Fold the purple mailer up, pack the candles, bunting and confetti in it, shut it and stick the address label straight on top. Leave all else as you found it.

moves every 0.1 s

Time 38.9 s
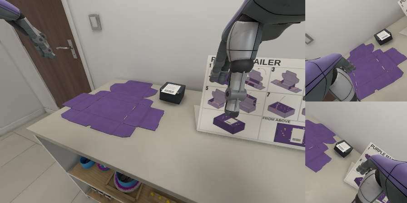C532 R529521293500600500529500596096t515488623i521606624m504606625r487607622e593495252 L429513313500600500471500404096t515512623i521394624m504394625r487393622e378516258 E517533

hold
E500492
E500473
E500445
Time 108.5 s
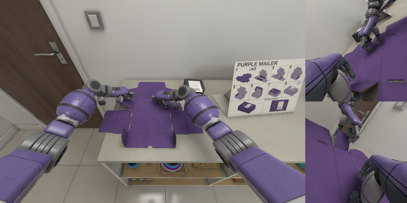C545 R508630369481597514421477556019t517523606i517570607m506544574r490540566e560584281 L462622369520597514420524445018t517477607i517430608m506457574r490460566e423580279 E500546

L527482501
L531488501
L533497501
L533505500
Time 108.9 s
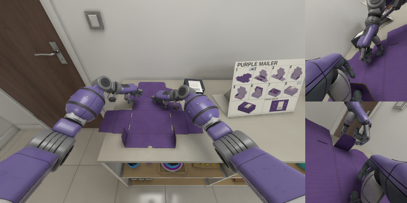C545 R508630369481597514421476556019t517523606i517570607m506544574r490540566e560584281 L476618369520597514420524445019t516477607i517430608m506457574r490460566e427580281 E500546

L528512501500494500500
L523517501500489500500t502499499
L516519501500488500500
L510518502500488500500
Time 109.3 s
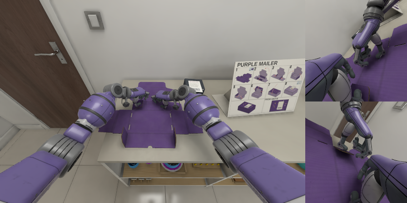C545 R508630369481597514421477556019t517523606i517570607m506544574r490540566e560584281 L485625370517597516429524434018t518476606i517430608m506457574r490460566e433584279 E500546

L506514502500491499500
L503510501501494499500
L500506501
R500503499 L500500500500500500500t499500500
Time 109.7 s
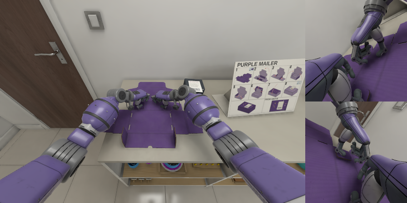C545 R508630369481597514421477556019t517523606i517570607m506544574r490540566e560584281 L486628370517597518435525429018t518476606i517430608m506457574r490460566e435587277 E500546

R500485499 L500487499499503501500
R500464499 L498472498500506501500t499501501
R500452500t500500499 L489462498500508500500
R502453499t499500499 L478462497500510500500
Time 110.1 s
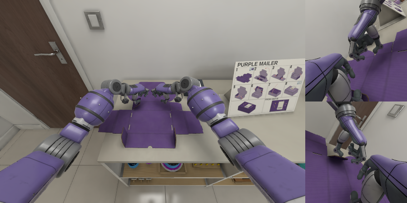C545 R508614368480597514421476556019t518523607i517570607m506544574r490540566e564582282 L483615369518597516428524435018t517477606i517430608m506457574r490460566e431584279 E500546

R510460495 L467473493500509500500
R521472490 L460486487499507500500
R531491484 L458499482499504499500e468499483
R540506481e533506479 L456507478500502499500
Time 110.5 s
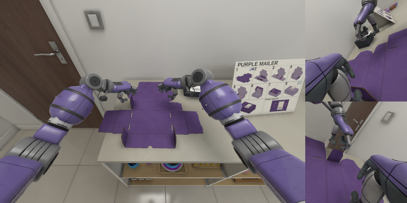C545 R519605363480597514421476556019t517523606i517570607m506544574r490540566e573581279 L465610362519597515422524442019t517477607i517430608m506457574r490460566e418581275 E500546

R542515480 L458512476
R542515480 L458512477500501500500
R541515479 L458512477499502500500
R543515479 L457513476499502500500
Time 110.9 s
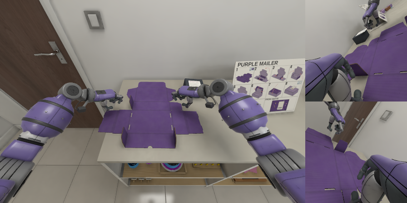C545 R538611353480597514421476556019t517523606i517570607m506544574r490540566e586583267 L446615352520597514421525444019t517477607i517430608m506457574r490460566e406582263 E500546

R543515480 L458512476
R542515480 L460513478500501500500
R542515479 L467521482
R540516481 L478528488499501501500
